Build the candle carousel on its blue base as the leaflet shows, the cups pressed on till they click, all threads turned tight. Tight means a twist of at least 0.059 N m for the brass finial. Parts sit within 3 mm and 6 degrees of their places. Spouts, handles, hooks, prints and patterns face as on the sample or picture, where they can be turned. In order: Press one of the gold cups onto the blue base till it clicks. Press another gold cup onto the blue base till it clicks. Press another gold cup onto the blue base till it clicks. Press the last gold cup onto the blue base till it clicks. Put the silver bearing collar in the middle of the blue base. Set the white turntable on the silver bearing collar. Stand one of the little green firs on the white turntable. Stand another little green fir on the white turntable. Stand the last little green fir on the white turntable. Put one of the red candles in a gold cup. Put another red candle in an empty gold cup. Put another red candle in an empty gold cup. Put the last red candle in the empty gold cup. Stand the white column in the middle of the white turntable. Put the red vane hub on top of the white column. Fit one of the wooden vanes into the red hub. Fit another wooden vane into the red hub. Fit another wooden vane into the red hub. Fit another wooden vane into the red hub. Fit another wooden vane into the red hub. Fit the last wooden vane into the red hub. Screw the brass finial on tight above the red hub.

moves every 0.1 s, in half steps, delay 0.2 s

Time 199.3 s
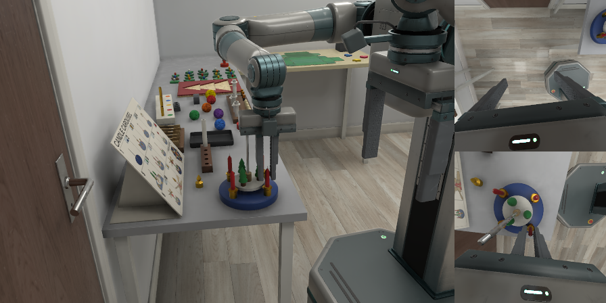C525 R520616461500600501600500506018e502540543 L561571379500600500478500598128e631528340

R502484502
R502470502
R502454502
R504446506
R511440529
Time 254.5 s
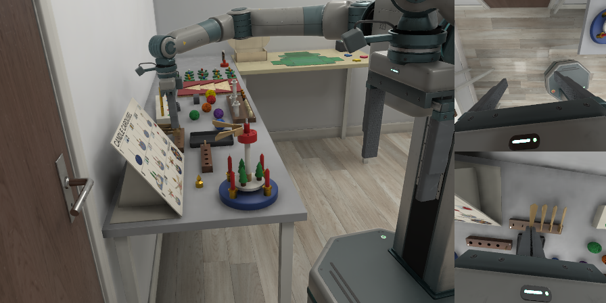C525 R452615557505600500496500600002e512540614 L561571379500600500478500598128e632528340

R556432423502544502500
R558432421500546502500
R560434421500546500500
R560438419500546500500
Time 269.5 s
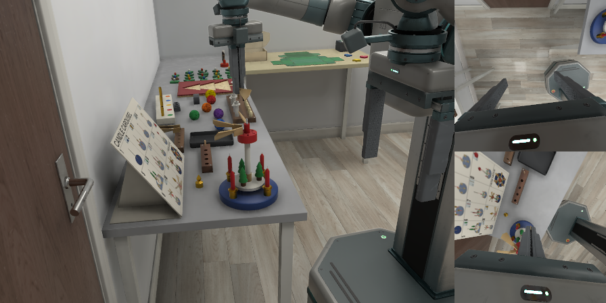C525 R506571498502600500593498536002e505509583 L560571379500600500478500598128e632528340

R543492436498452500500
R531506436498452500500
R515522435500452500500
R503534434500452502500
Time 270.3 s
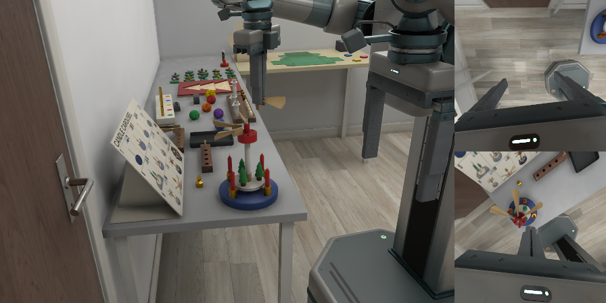C525 R516573475501600501558499581002e503512559 L560571379500600500478500598128e632528340

R497524484
R500518494
R500512498
R500508500500500500500
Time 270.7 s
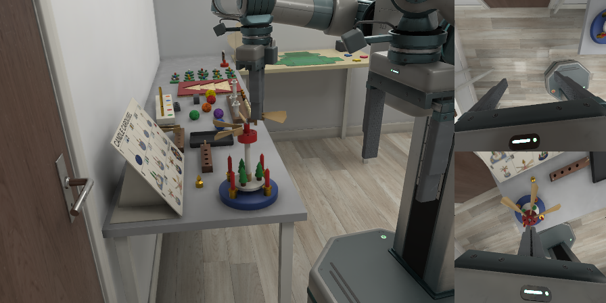C525 R515579468500600500543500590002e502517553 L560571379500600500478500598128e632528340

hold
R502502502
hold
R502500502
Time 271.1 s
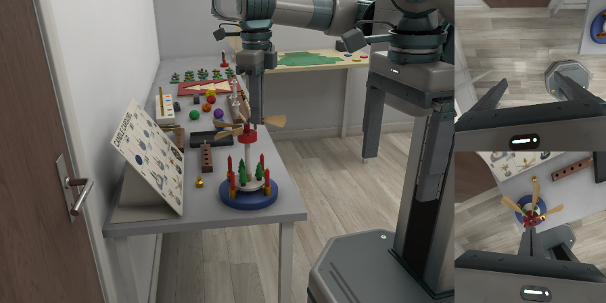C525 R515581468500600500542500591002e502518552 L560571379500600500478500598128e632528340

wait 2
R500500502
R498502502
R496504502500500502500
R496504502
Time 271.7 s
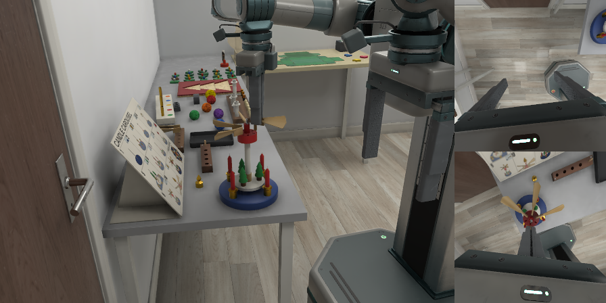C525 R515582468500600500542500591002e502518552 L561571379500600500478500598128e632528340

R498506502
R500510502
R500512502
R502512502
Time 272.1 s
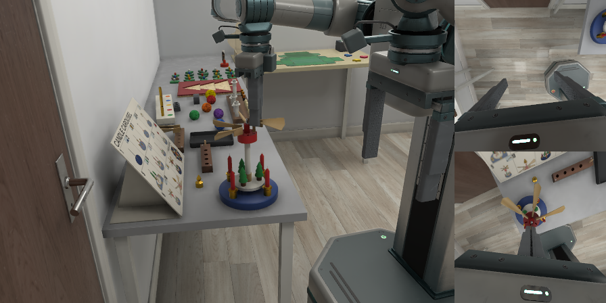C525 R514583468499600500542500591002e502519552 L560571379500600500478500598128e632528340

R502508504
hold
hold
R500502504
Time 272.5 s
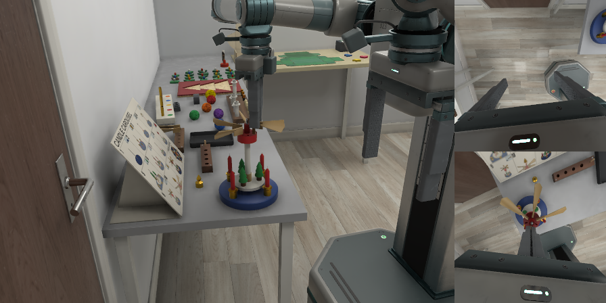C525 R514584468499600500542501591002e502519552 L561571379500600500478500598128e632528340

R500498504
R500496504502500500500
R500498504
R500504504
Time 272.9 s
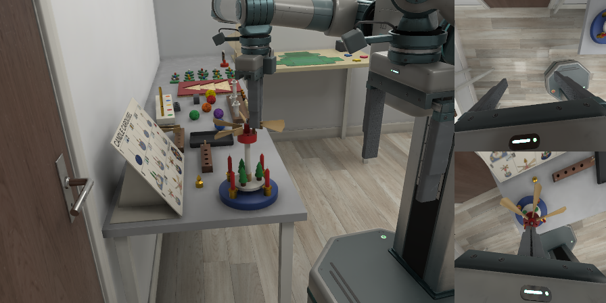C525 R514584468499600500542500591002e502519552 L561571379500600500478500598128e632528340

R502508504
R502508504
hold
R500502502
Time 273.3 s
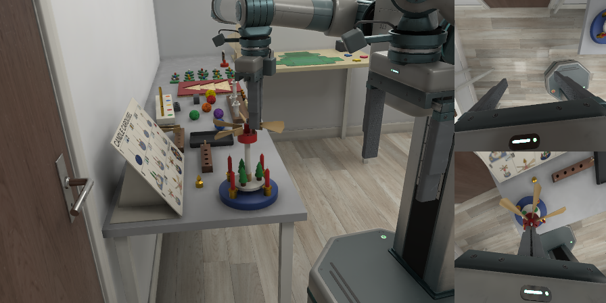C525 R514585468499600501542500591002e502520552 L561571379500600500478500598128e632528340

hold
hold
hold
R502508502500498502500
R502518502500498504500
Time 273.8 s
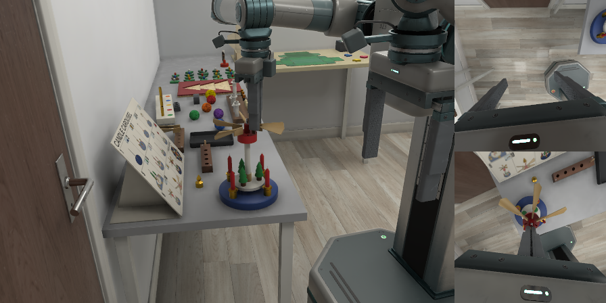C525 R513585468499600501542500591002e502520552 L561571379500600500478500598128e632528340

R502524502
R502524502500498502500
R502518502
hold
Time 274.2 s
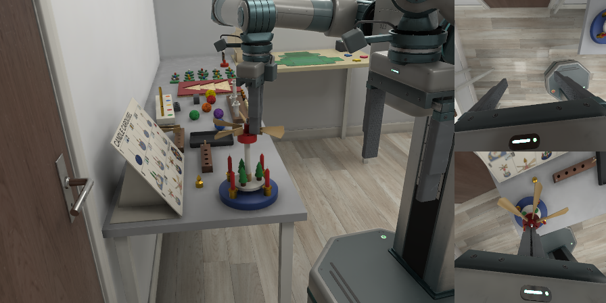C525 R513588468497600501542500591002e502521551 L561571379500600500478500598128e632528340

hold
R502508502500500498508
R502500502500500498510
R502498502500500498508
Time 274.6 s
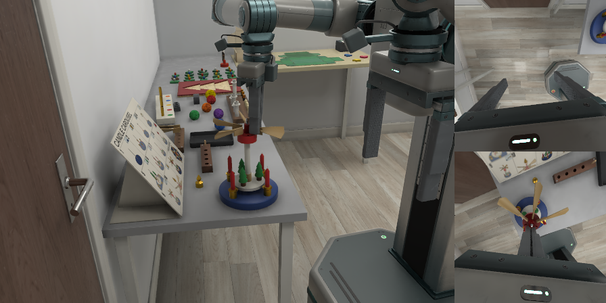C525 R513588468497600501541500591002e502521551 L561571379500600500478500598128e632528340

R502492502500500500500
hold
hold
hold
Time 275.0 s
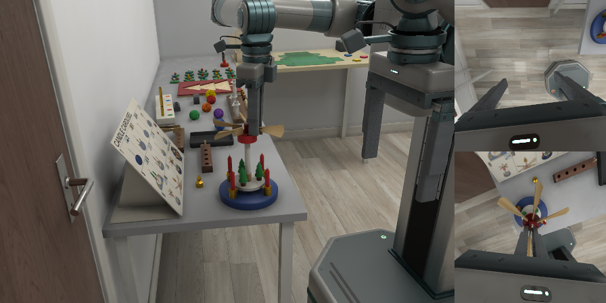C525 R513588468497600502541500591011e502522551 L560571379500600500478500598128e632528340

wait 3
R502484504e502488500
R500470504e504478500
R500454502
R496450504
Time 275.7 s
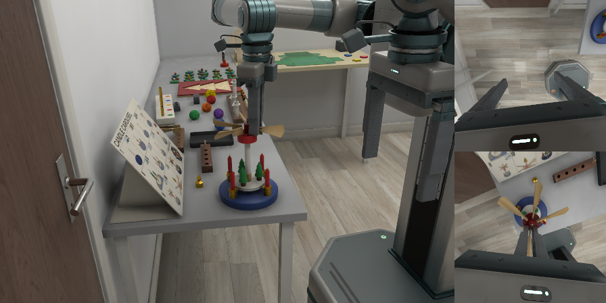C525 R514587468497600502541500591011e502521551 L560571379500600500478500598128e632528340

R469462514500496500500
R433482527500492498500
R408502549500488498500
R399512569500486498500
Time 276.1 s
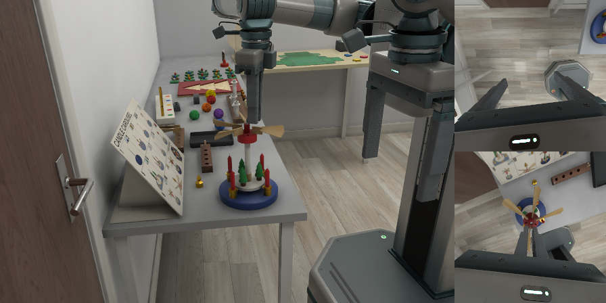C525 R512580469497600502541500591011e502516552 L561571379500600500478500598128e632528340

R408520591500484498500
R423526606500484498500
R438532615500484498500
R444534621500486498504
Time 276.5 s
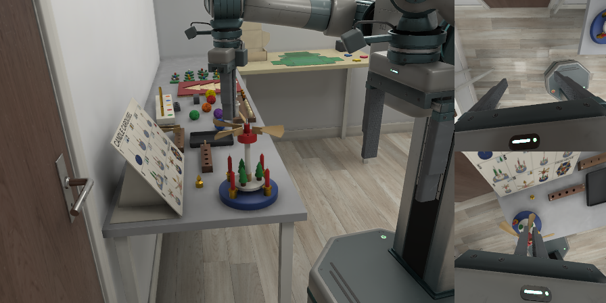C525 R496581479499600501533499594011e501519563 L560571379500600500478500598128e632528340

R448536623500486498500e511524610
R450536625500486498500
R452536625500486498500
R452534625500486498500
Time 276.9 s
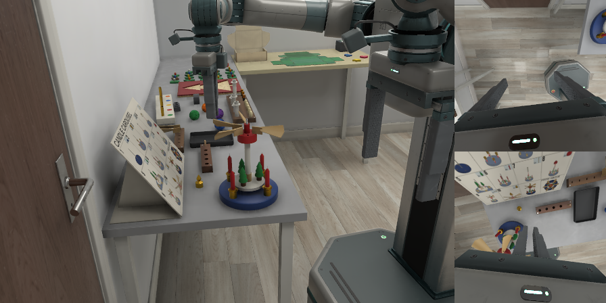C525 R486587498500600501525499597015e502525581 L560571379500600500478500598128e632528340

R452536623500484498500
R452536623500484498500
R450536623500486498500
R450538623500486498500
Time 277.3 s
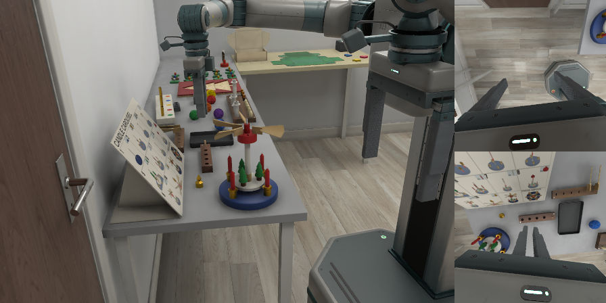C525 R477593519502600500516499599015e506529599 L561571379500600500478500598128e632528340

R448540621500486498500
R446542619500486498500e527520555
R444546617500486498500e524518545
R442548615500486500500
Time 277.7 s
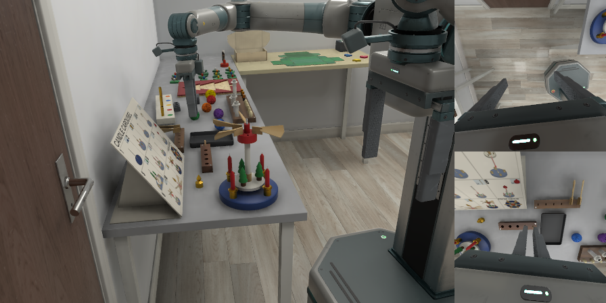C525 R468600540503600500507500600015e511534612 L561571379500600500478500598128e632528340

R439550611500486500500
R439550605500486500500
R446546591500488500500
R458540572500490500500
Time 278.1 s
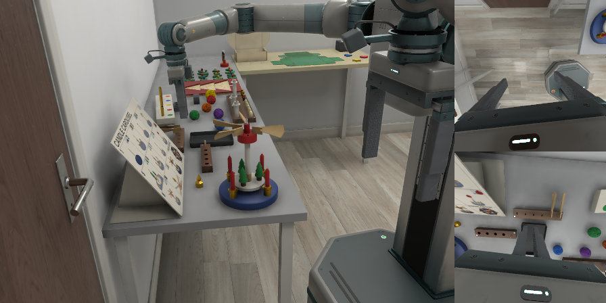C525 R458608560505600500499500600015e515537620 L561571379500600500478500598128e632528340

R474534547
R487528527502496500500
R497518512
hold
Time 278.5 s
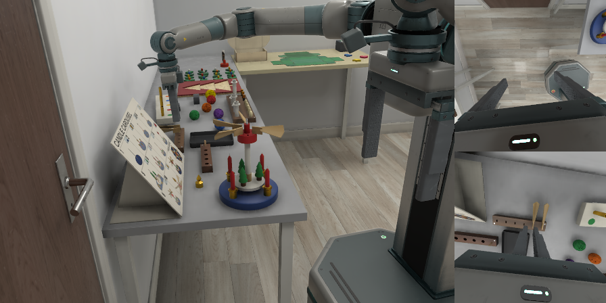C525 R450616573506600500493501600015e517541622 L560571379500600500478500598128e632528340

R500502500500500502500
hold
R502498500
hold
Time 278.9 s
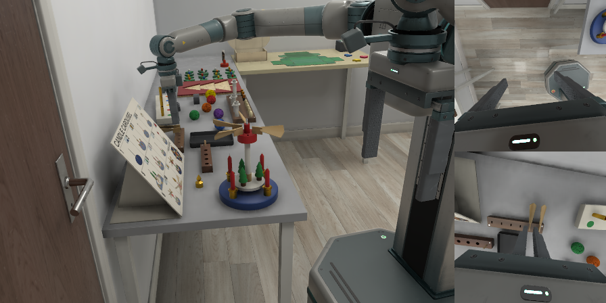C525 R450619574506600500492500600015e516542621 L560571379500600500478500598128e632528340

R502508500
R502528500
R502542498
R502542500
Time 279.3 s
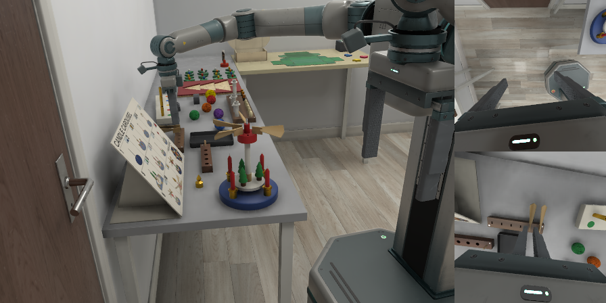C525 R450619574505600500492500600015e517542621 L560571379500600500478500598128e632528340

R502532500
R502518500
hold
hold
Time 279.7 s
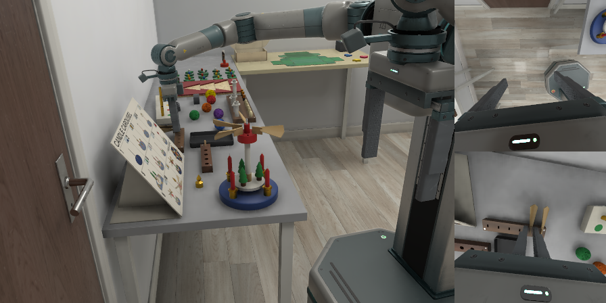C525 R450626574506600500492500600015e516545621 L560571379500600500478500598128e632528340

hold
R502498502500500500485
hold
hold
hold
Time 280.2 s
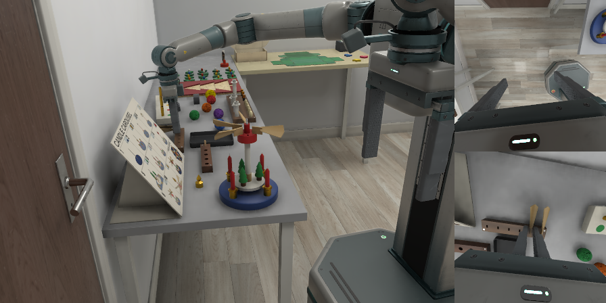C525 R450627574505600500492500600007e516546621 L560571379500600500478500598128e632528340

hold
hold
R498482500
R498464500
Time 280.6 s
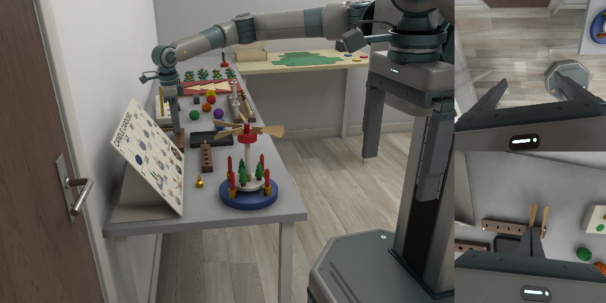C525 R450627574506600500492500600002e516546621 L560571379500600500478500598128e632528340

R496444500
R498434498500502502500
R515442487500512502500
R533454472500526502500
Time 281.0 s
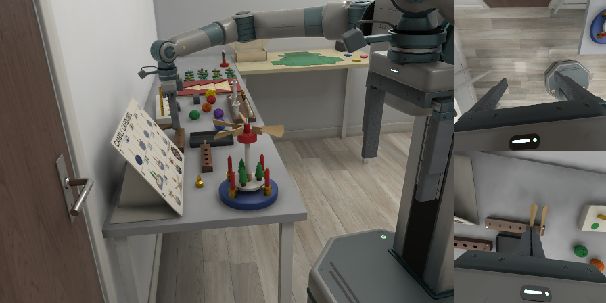C525 R450621574505600500492500600002e516544621 L560571379500600500478500598128e632528340

R548464460502538502500
R556466453502544500500e504480508
R557468447502546500500
R557466445500548500500
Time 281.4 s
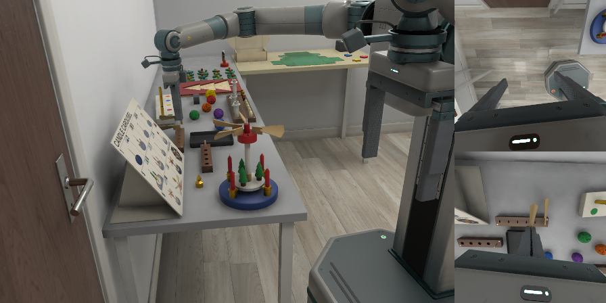C525 R455613569504600501507499600002e517540623 L561571379500600500478500598128e632528340

R557468443500548500500
R555468443500548500500
R555468441500548500500
R553470439500548500500
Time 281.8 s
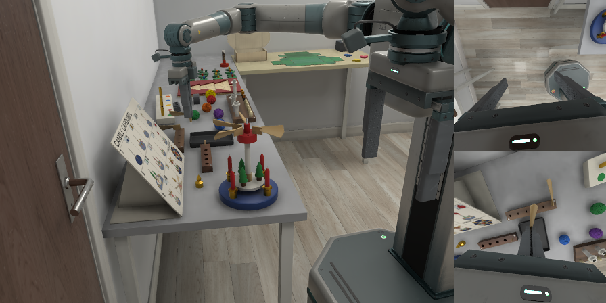C525 R464608559503600500535498594002e518537624 L560571379500600500478500598128e632528340

R553470437500550500500
R551470437500550500500
R551468437502548500500
R549468437502548500500
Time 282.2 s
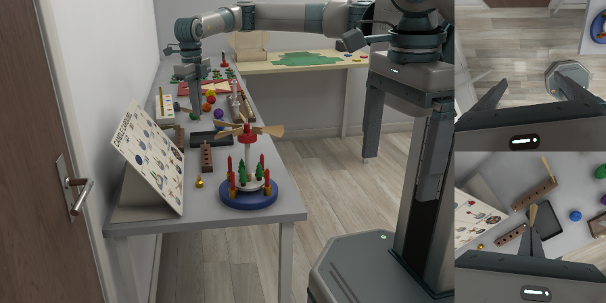C525 R473603549503600500560498580002e516535622 L560571379500600500478500598128e632528340

R551470437502548500500e480478463
R551470437500548500500
R551470437500548500500
R551470439500548500500
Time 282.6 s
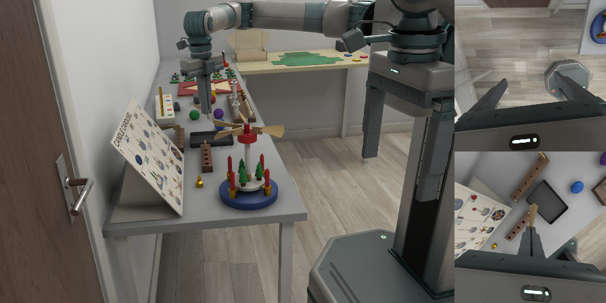C525 R481598538503600500580498560002e513533616 L560571379500600500478500598128e632528340

R549472437500550502500
R549470437500550502500
R551470437500550500500
R551470437500548500500
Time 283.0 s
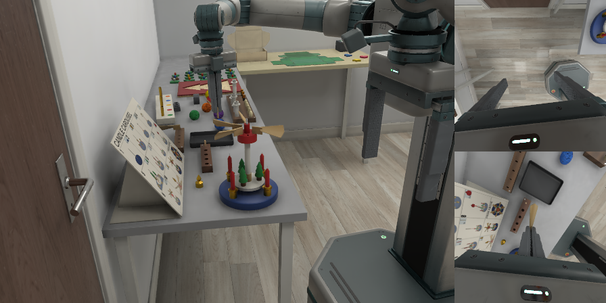C525 R489593527502600500594498534002e510529610 L560571379500600500478500598128e632528340

R551470437500548500500e483470447
R551470437500548500500
R551470437500548500500
R551470439500548500500
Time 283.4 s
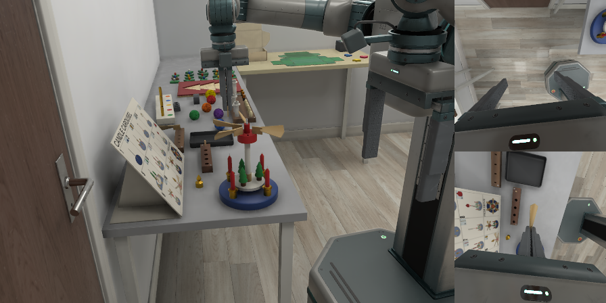C525 R498588516501600500600499506002e507525601 L560571379500600500478500598128e632528340

R549470439500548502500
R549470439500548502500
R549470437500548502500
R549472437498548500500
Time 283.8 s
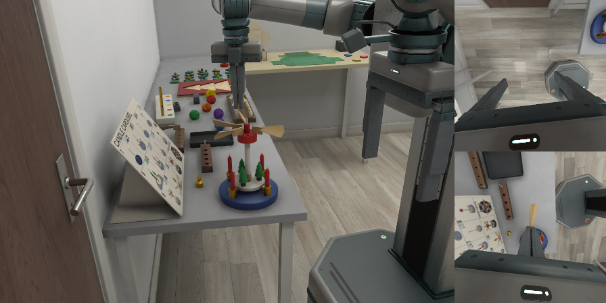C525 R506583505501600500597499478002e505519591 L560571379500600500478500598128e632528340

R543474436498548500500
R535478434498550500500
R521486431500550500500
R508494427500548502500
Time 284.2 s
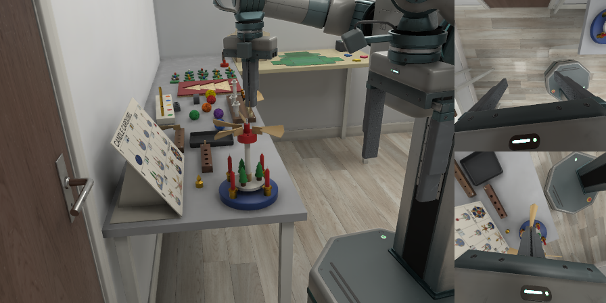C525 R514579493500600500587500451002e503514579 L561571379500600500478500598128e632528340

R496502426500546502500
R490506428498544502500
R489510442498536502500
R492510460498528502500
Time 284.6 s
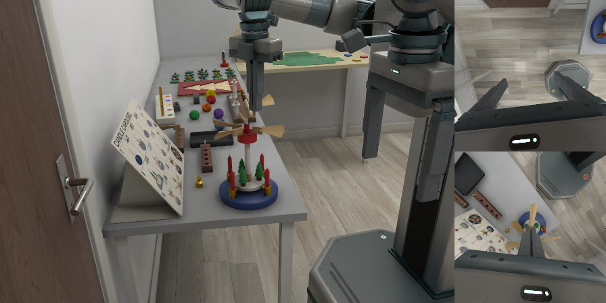C525 R515578481500600501570501428002e503511566 L561571379500600500478500598128e632528340

R495512478
R498512490
R500510498
R500508500
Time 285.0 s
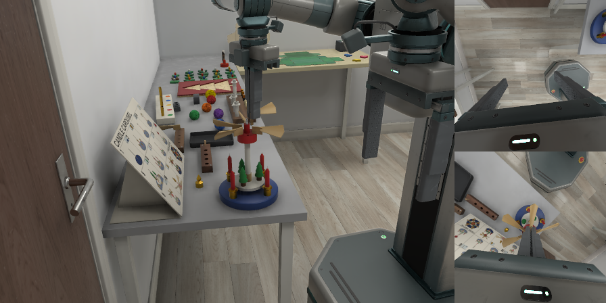C525 R513580474499600500558501419002e503511558 L561571379500600500478500598128e632528340

hold
hold
R502500502
Re500496498
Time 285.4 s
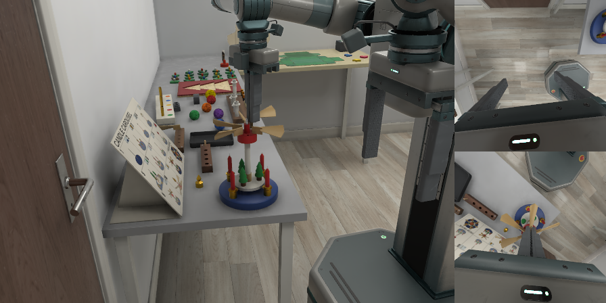C525 R513582473499600500558501418002e503512558 L560571379500600500478500598128e632528340

hold
hold
hold
hold
R502500504500504498500
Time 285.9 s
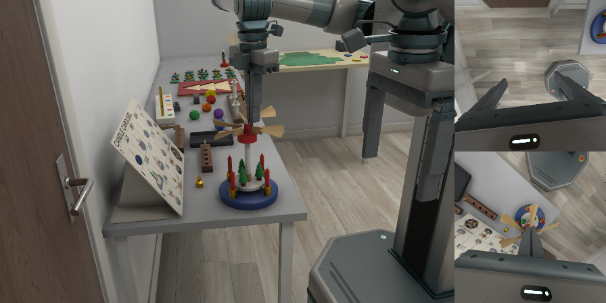C525 R513582473499600500558501418002e503511558 L561571379500600500478500598128e632528340

R504502504500506498500
R504506504
R502510504
R502510504
R502510504
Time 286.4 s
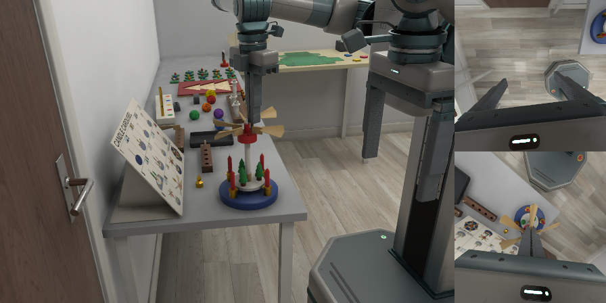C525 R513583473500600500556500417002e503512558 L561571379500600500478500598128e632528340

R502506502
hold
hold
R502502504
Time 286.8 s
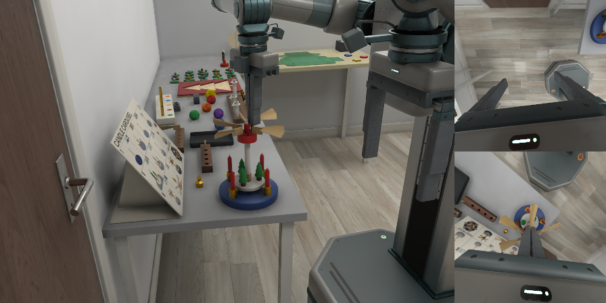C525 R513584473500600500556500417002e503513558 L561571379500600500478500598128e632528340

R502496504
hold
R502498504
R502502504
R502508504
